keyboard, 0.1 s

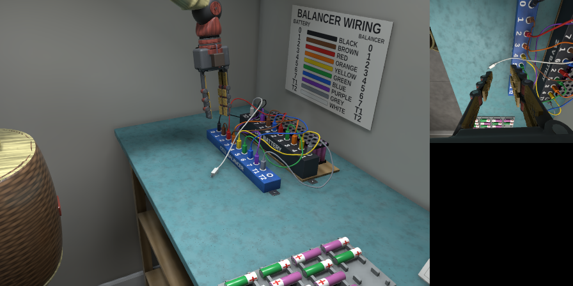R 3 398 995, 9 98 -16, 87 0 50, 40. Base. Camera 576, 0 45 89, 100 0 0

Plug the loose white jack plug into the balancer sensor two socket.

> a1 f1 s7 e7
